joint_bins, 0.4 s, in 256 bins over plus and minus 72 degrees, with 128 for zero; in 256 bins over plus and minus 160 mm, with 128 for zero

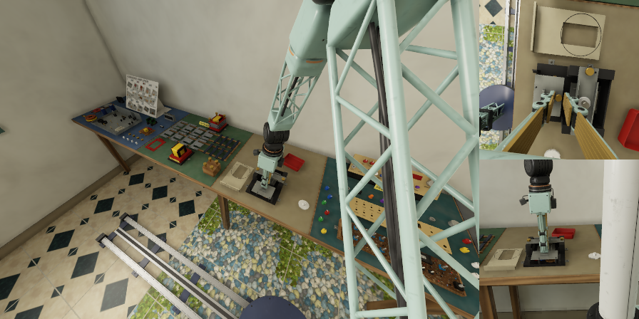R joints -34 42 119 -1 19 -54, 579 370 62, 0 0 -100, 100 -2 0, 24. Torso joints 151. Camera 51 249 782, 61 33 -72, 48 -88 0

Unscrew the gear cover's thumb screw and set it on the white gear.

128 128 128 128 129 191 35 128
